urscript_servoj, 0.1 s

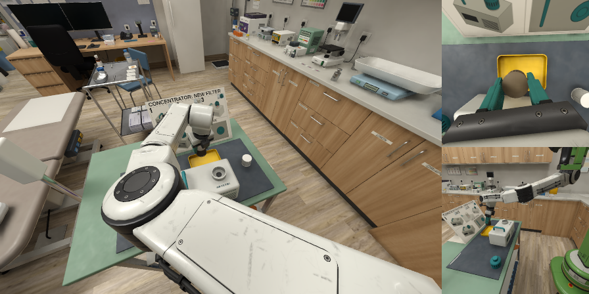R joints -40 76 97 68 -70 -65 144, 957 25 145, 29 1 -96, 5 -100 0, 47. Torso joints 534. Camera 512 158 654, 59 -32 -74, -47 -88 0
servoj([-0.7014, 1.3318, 1.6940, 1.1870, -1.2202, -1.1279, 2.5156])
rq_move(128)
set_torso([0.534])

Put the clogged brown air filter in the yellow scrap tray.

servoj([-0.6458, 1.2582, 1.6967, 1.0408, -1.1932, -1.0472, 2.5834])
rq_move(155)
